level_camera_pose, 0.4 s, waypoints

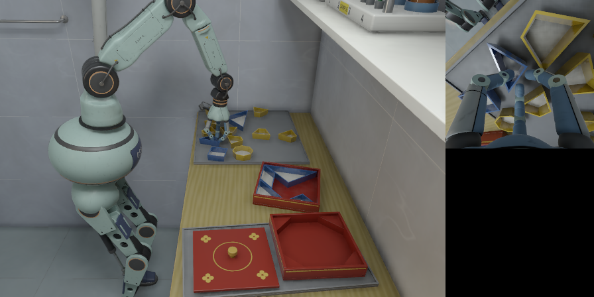R -20 737 1379, -8 100 -4, 89 9 44, 22, tips 0 -19 147, 16 10 146, -16 9 147. Base. Camera 773, 0 50 87, 100 -1 0
R495684595492600496589509544022t500500500i500500500m500500500 B500500500

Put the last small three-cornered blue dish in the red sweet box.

R495684595493600497590507544012t500506500i496497500m504498500 B499500500
